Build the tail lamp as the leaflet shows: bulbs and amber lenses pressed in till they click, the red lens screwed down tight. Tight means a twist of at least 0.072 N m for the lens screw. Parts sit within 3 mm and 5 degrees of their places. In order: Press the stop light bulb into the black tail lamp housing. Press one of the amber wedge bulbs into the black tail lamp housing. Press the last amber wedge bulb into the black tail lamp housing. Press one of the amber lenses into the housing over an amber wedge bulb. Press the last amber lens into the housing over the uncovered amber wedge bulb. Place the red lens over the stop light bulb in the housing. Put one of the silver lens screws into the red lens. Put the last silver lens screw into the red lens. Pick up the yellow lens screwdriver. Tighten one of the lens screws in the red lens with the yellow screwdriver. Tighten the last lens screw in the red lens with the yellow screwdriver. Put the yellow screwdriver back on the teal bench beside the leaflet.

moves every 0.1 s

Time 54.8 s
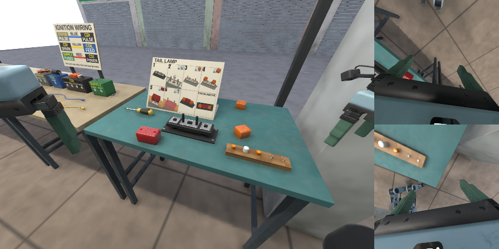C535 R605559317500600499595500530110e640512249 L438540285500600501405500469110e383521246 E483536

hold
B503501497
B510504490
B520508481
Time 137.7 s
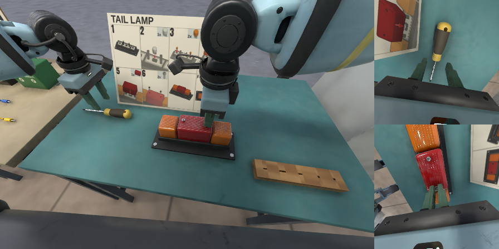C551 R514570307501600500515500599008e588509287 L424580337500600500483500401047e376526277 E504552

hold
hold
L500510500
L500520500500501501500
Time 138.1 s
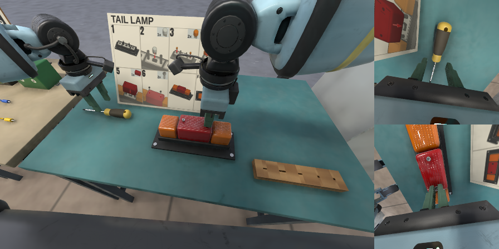C551 R514570307501600500515500599008e588509287 L424583337500600500483500401047e376527277 E504552

L500523500
L500521500500500500496
L500517500
L500513500500500500492
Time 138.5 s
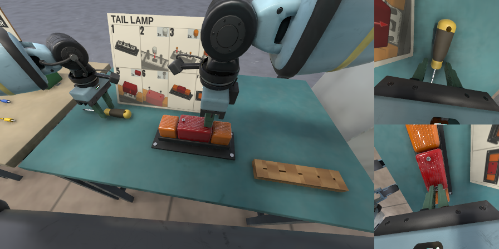C551 R514570307501600500515500599008e588509287 L424591337500600500483500402036e376530278 E504552

L500508500
hold
hold
L500500500500500500482
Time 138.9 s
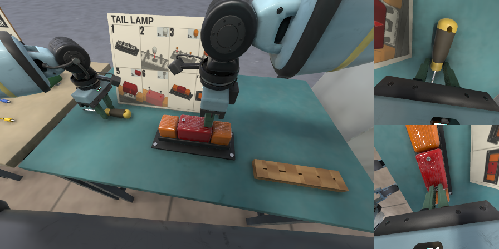C551 R514570307501600500515500599008e588509287 L424592337500600500483500402029e376531278 E504552

hold
hold
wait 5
R500502500499500500513 L500494500
R500500500 L501487500
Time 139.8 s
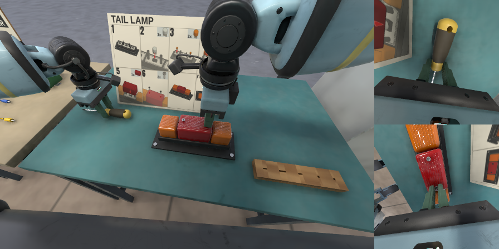C551 R514570307501600500515500599016e588509287 L424591337500600500483500402027e376531278 E504552

R500489499500499501500 L503479499500500499500
R499474499501498504510e506489493 L507474496499500497500e501488499
R496461500503496512500e517488488 L520469490499499493500
R493451499505493520511 L534468484499498490500
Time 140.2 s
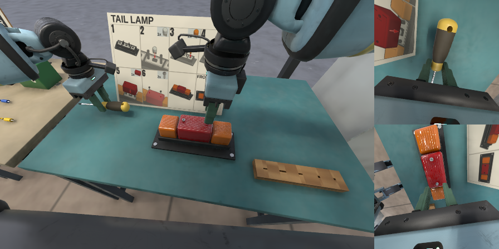C551 R513562307496600501513500599031e591505284 L426582336503600499483500401027e376526277 E504552

R492447498506491525500 L541470481498498488500
R490446499506489528512 L544473479498498486500
R489446499506489529500e529512488 L544473479498498485500
R490447498506489529506e523512490 L544473479498497485500
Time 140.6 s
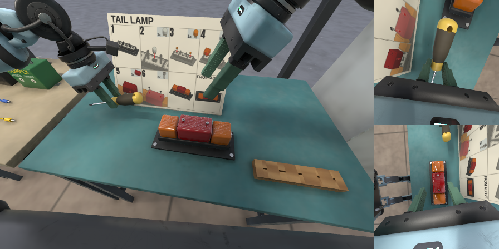C551 R508536307452588506498492600054e605509278 L447568326524597498486501401027e377524277 E504552

R492455497505491524500e518513493 L545473479498497485500
R495466498504493518500e511512497 L545473478498498485500
R496481500502496510500e505507499 L544472479498498485500
L544472479498498485500
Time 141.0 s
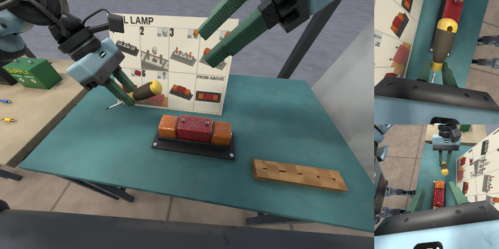C551 R506521306430571504490485598060e610513277 L466556317545589497490501400027e378522278 E504552

L544472479498498485500e506493504
L542472480498498486500
L535477483499498488500
L526483488499499491500
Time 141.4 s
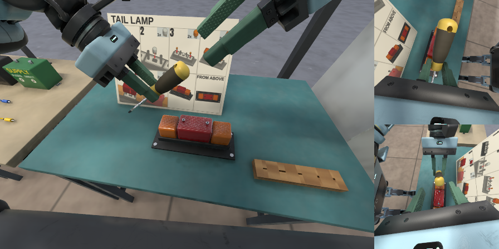C551 R505521306430571504490485598060e610513277 L484545309562578497494501400027e382519281 E504552

R500500500 L514490494499499495500
L504497498
L500500500500500499500
hold
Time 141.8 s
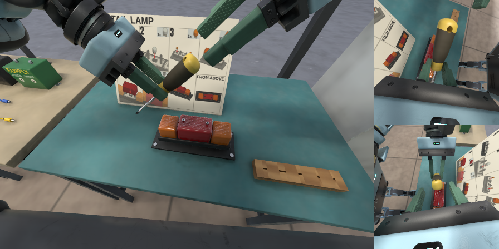C551 R506521306430571504490485598060e610513277 L488542307566575496494500400027e383519281 E504552

hold
hold
R497508501499501501500
R493517502498501501500
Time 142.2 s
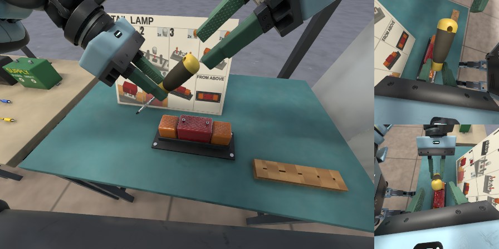C551 R505523306429571504491486599060e610514277 L488542307566575496494500400027e383519281 E504552

R486522502
R479523502
R476523501
R477522501500500500492e488503509
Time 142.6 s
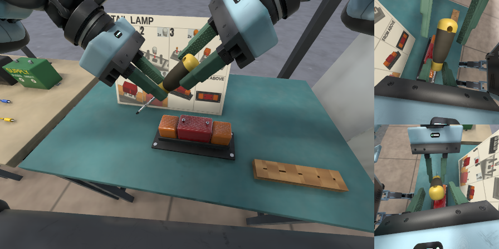C551 R496533307429571503491487599060e606517281 L488542307566575496494500400027e383519281 E504552

R483517501
R490510500
R496505500
R499502500
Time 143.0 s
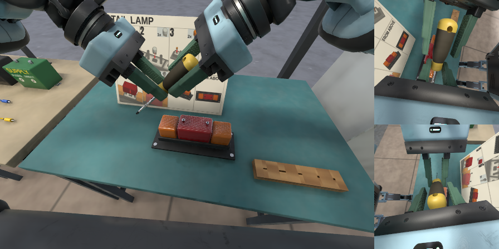C551 R492537307429571503491487599052e603518283 L488542307566575496494500400027e383519281 E504552

hold
R500500500500500500490
hold
R500499500500500500481
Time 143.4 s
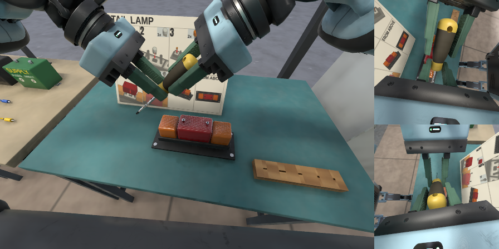C551 R492538307429571503491487599036e602518283 L488542307566575496494500400027e383519281 E504552

hold
hold
hold
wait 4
L500500500500500500519
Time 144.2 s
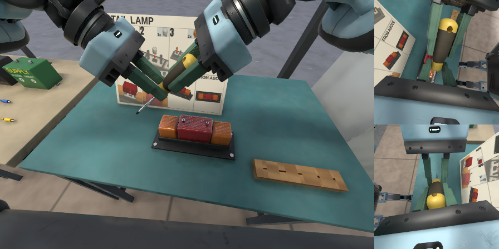C551 R492537307429571503491487599032e602518283 L488542307566575496494500400027e383519281 E504552

hold
R500500500
hold
L497496500
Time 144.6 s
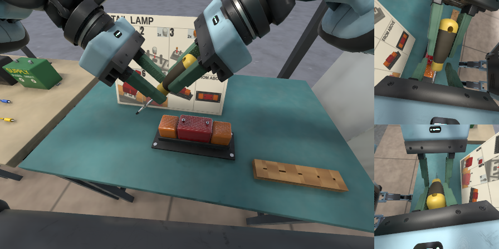C551 R492537307429571503491487599032e602518283 L488542307566575496494500400046e383519281 E504552

L491489501
R501497500503496498500 L486487500500500497504
R503492500510489493500 L484493499500500491500
R504488501517481487500 L487502499499500486509
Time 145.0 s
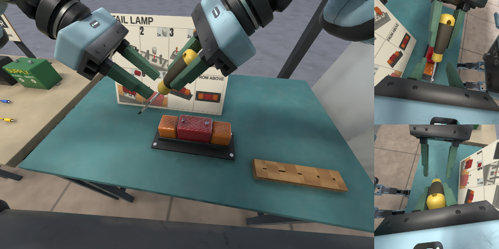C551 R492536307432574503483481597032e601516284 L482538307570571496494501400050e377522277 E504552

R505484502522472482500 L492512498499500484500
R506484502523466479500e471474504 L497517497499500483504
R506486501522463478500e469475503 L498519497498500483500
R505490501519460479500e467481504 L497519497498500483505
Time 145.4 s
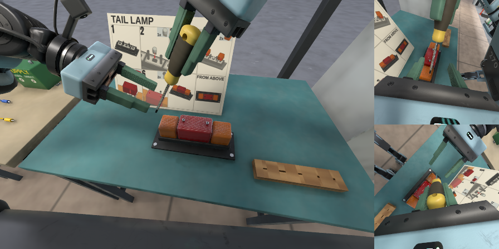C551 R495529308459591502427466559032e589507286 L480546306587549495494500400064e369534270 E504552

R504495503515459479500e466485504 L497518497499500483500
R503499503512458479500e465489504 L497518497499500483504
R503503503509457479500 L497518497499500483500
R502505503505461482500 L496517498499500485500e493520486
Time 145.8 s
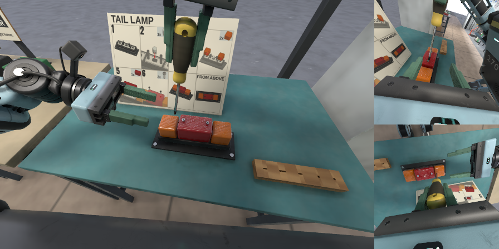C551 R497528309485599501401485504032e574502287 L479553304596528494494500400068e365545263 E504552

R501505502502469486500e477494500 L497513498499499488500
R502504501501480491500e487493498 L498508499500499492500
R501502500501492496500e495496498
L501501500500500499505
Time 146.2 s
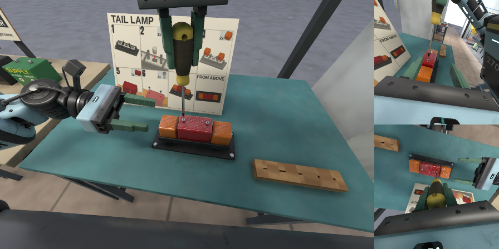C551 R497530310500600500404500473032e567500287 L478556304599515495495501400068e363550259 E504552

R500500500500500500500 L501500500
L500500500500500500497
hold
R500500500
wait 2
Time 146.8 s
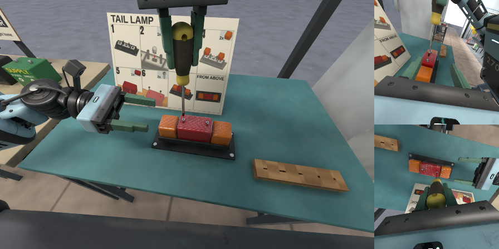C551 R497530309500600500404500473032e567500287 L478556304599515495495501400070e363550259 E504552

hold
R500500500 L500501500500501500500
Re501497500 Le501497500
R500501501e502495500 Le501495499
Re502495501 Le501494499
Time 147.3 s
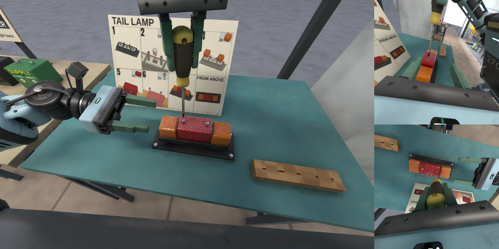C551 R497532310500600500404500473032e567501288 L478558304599515494494501400070e364551260 E504552

Re502496501 Le501494499
Re503493500 L500501500e501492498
Re503492500 Le501491498
Re503491500 Le502490498
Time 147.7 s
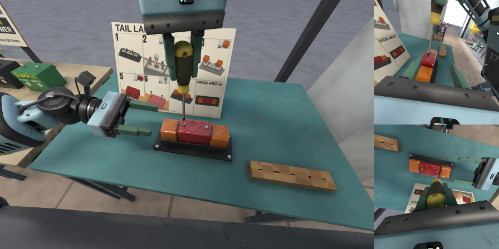C551 R497537312500600500404500473032e569503289 L478563306599515494494501400070e364553261 E504552

R500501500e503491501 L500502499e502490498
Re503490500 Le502489498
Re503490500 Le503489498
Re502488499 Le503487498
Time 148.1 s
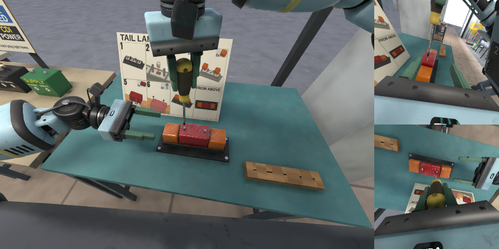C551 R498547314500600500404500473032e570508292 L478573309599515494494501400070e366557263 E504552

Re502488499 L500501500e504487498
R500501500e502488498 L500502500499500501500e504487498
R500501500e501487497 Le505487498
Re501487497 Le505487497
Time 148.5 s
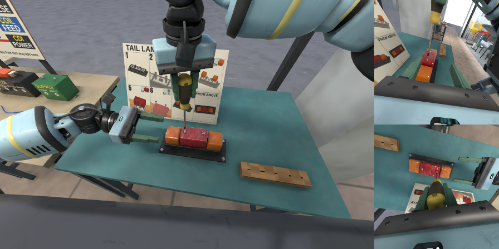C551 R498558319500600500404500472032e571513296 L478584313599516494494500400070e368562266 E504552

Re500486496 Le506487497
Re500486495 L500501499e506487497
Re499487494 Le507488496
Re498487493 Le508487496
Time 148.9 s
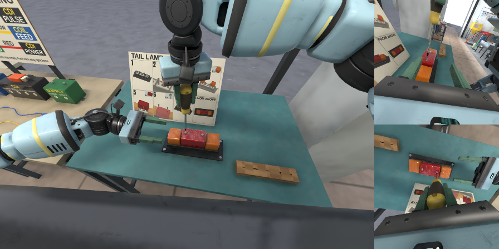C551 R498569325500600500404500472032e571518300 L479595319599516494494500400070e371568271 E504552

R499499500e497485491 Le509486496
Re496486489 Le510487495
Re495487488 L501500499e510488495
R500499500e496489489 Le509490495
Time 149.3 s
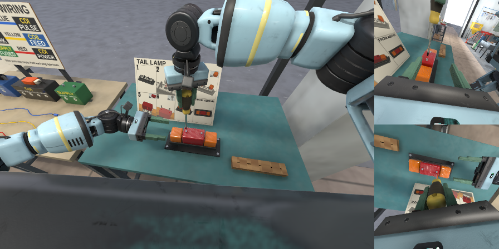C551 R499579335500600500404500472032e570522305 L479605329599515494494500400070e376573279 E504552

Re496493492 L500501500e507494496
R500499500e497494493 L500500500e505495497
Re498495494 Le503495498
R500497500 L500497500501500500500
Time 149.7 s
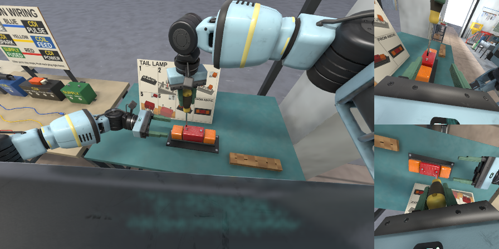C551 R499583341500600500404500472032e569524308 L480610335599515494494500400070e379575284 E504552

hold
hold
R500497500
L500498501
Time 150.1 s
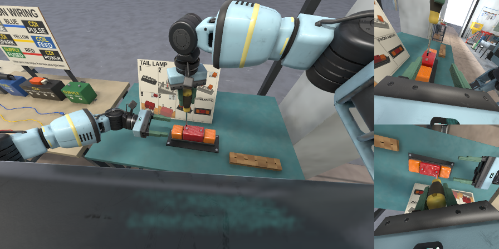C551 R499583341500600500404500472032e569524308 L480609335599515494494500400070e379574284 E504552

hold
hold
Re500504499 L500499500
Re501514501
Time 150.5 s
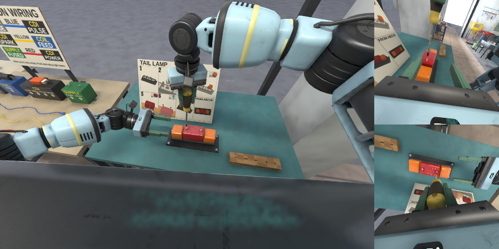C551 R499583342500600500404500472032e569525308 L480610336599516494494500400070e379575284 E504552

Re502521502
Re501525504
Re500524503
R500499500e499524502
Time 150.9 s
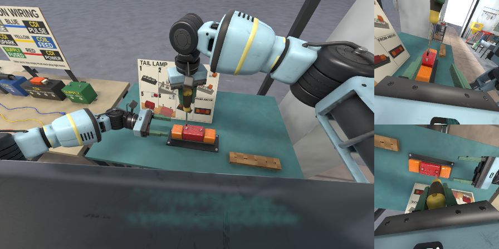C551 R499583342500600500404500472032e569535310 L480610336599515494494500400070e379575285 E504552

Re498520501
hold
hold
R500499500
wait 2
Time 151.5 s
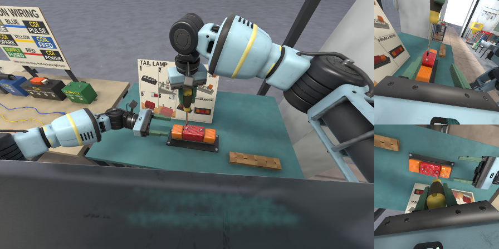C551 R499583342500600500404500472032e568540310 L480610336599515494494501400070e379575285 E504552

R500503501499501500500
R500506502498501500500
R500506501
R500504501
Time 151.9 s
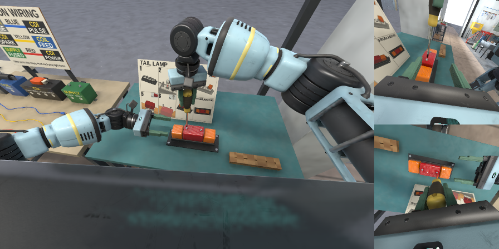C551 R499585342500600498404500473032e568542310 L480610336599515494494500400070e379575285 E504552

R500506500
R500507500500504500500
R500504500500523500500
R501503500500544500500
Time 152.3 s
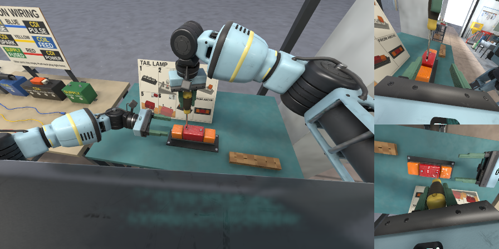C551 R499587343500600498401500488032e568543310 L480610336599516494494501400070e379575285 E504552

R501503501500553500500
R501502501499555500500
R501502501500556500500e503501499
R501502500500556500500
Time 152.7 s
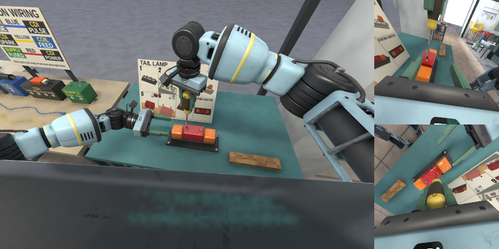C551 R499587343499600498417500556032e569544310 L480610336599515494494500400070e379575285 E504552

R501502500500555500500
R501502500500555500500
R501502500500556500500e502501500
R501502500500556500500
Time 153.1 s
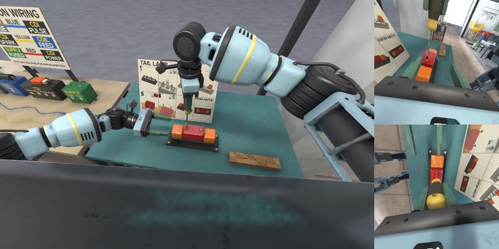C551 R500588343498600500496500600032e570545310 L480610337599515494494500400070e379575285 E504552

R501502500500556500500
R501502500499555499500
R501502500499555499500e499500500
R501502500500556499500
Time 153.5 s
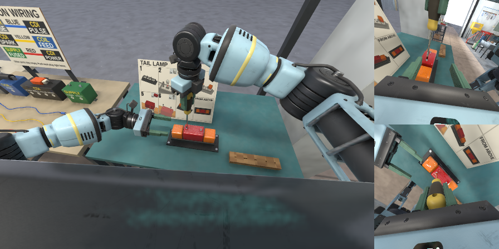C551 R500588342498600501572501570032e570546310 L480610337599515494494501400070e379575285 E504552

R501502500500556499500
R501502500500555499500
R501502500499555499500e498502501
R501502501499556499500
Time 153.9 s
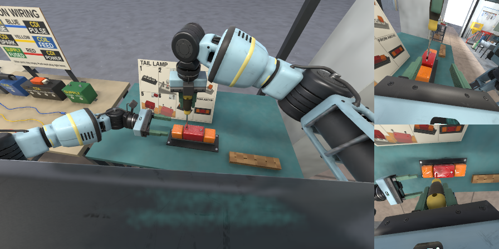C551 R499588342499600501600501493032e569547310 L480610336599515494494501400070e379575285 E504552

R500502501499556499500
R500502500500556499500e498493500
R500502500500555499500e500489500
R501502500499551499500
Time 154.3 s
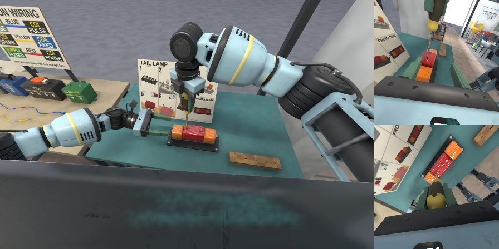C551 R499588342500600501569501428032e568546310 L480610337599515494494501400070e379575285 E504552

R501502500499532499500
R501502500500512499500
hold
hold
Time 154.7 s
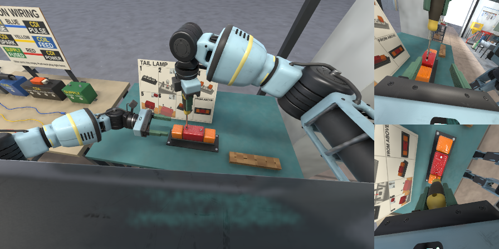C551 R499588342501600501536500407032e568546310 L480610336599515494494501400070e379575285 E504552

R500499500500482499500
R499497500500463499500
R500496500500451499500e500494500
R501497499500445500500e503494500
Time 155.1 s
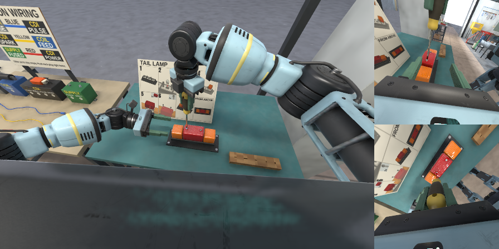C551 R499587342501600501567500426032e568545310 L480610336599515494494501400070e379575285 E504552

R501499499500443500500
R501500500501442500500
R501500500501443500500
R501500500500444500500e503497499
